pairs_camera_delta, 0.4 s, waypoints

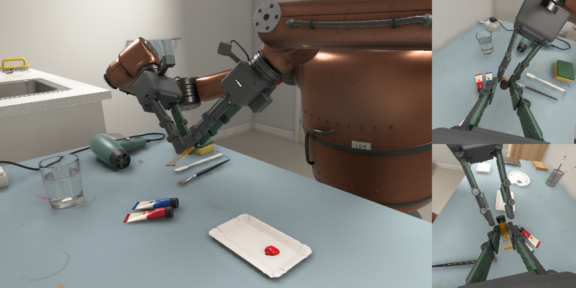R -69 -1 712, 44 81 -39, -61 -5 -79, 22. L -35 -17 687, -65 62 44, 49 -11 87, 34. Camera 348, -4 -94 -33

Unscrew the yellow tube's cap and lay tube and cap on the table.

R: position x=+0 y=+0 z=+0 grip=-4 | L: position x=+0 y=+0 z=+0 rotation rx=-0.1 ry=-0.1 rz=+0.4 grip=-21
